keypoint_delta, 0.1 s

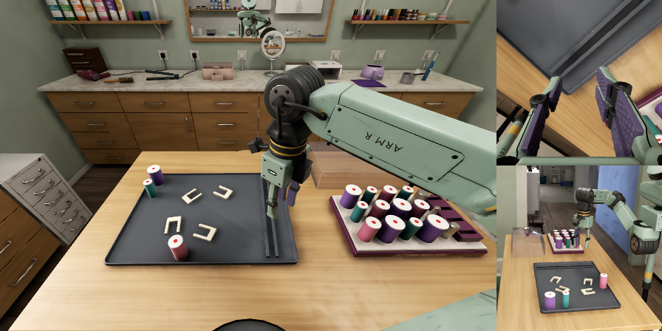R 71 343 290, 1 100 0, 66 -1 75, 44. Base. Camera 473, 0 63 78, 100 0 0

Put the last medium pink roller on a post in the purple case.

R438501486496500500498500498 B500500500
